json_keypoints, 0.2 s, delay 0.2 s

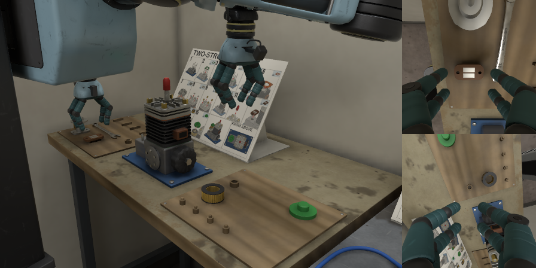R 384 -152 212, 1 3 -100, -88 47 0, 26, tips 19 -20 130, 19 21 131, -19 21 131, -19 -21 131. L 359 360 63, 0 0 -100, 98 -21 0, 64, tips 18 40 131, 19 -40 131, -19 -40 131, -19 40 131. Base. Camera -278 -561 412, 74 57 -34, 61 -79 0
{"right": {"points": [382.1, -155.2, 332.1, 403.8, -162.8, 212.1, 363.5, -141.2, 212.2], "thumb": [18.9, -20.4, 130.5], "index": [18.6, 21.4, 130.6], "middle": [-18.6, 21.1, 130.9], "ring": [-18.6, -20.7, 130.9]}, "left": {"points": [359.0, 360.2, 182.6, 400.1, 351.1, 62.7, 318.1, 368.5, 62.6], "thumb": [18.3, 40.1, 131.3], "index": [18.6, -39.9, 131.3], "middle": [-18.6, -39.9, 130.8], "ring": [-18.6, 39.8, 130.9]}, "base": [0.0, 0.0, 0.000]}

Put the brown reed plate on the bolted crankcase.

{"right": {"points": [382.3, -233.3, 314.6, 403.4, -240.2, 194.6, 360.8, -224.7, 194.7], "thumb": [19.0, -20.4, 130.5], "index": [18.6, 21.5, 130.6], "middle": [-18.6, 21.2, 130.9], "ring": [-18.6, -20.1, 131.0]}, "left": {"points": [358.9, 359.5, 182.9, 400.2, 350.5, 63.0, 317.9, 367.9, 62.8], "thumb": [18.4, 39.7, 131.1], "index": [18.6, -39.7, 131.3], "middle": [-18.6, -40.4, 130.7], "ring": [-18.6, 40.2, 130.9]}, "base": [0.0, -0.1, 0.000]}
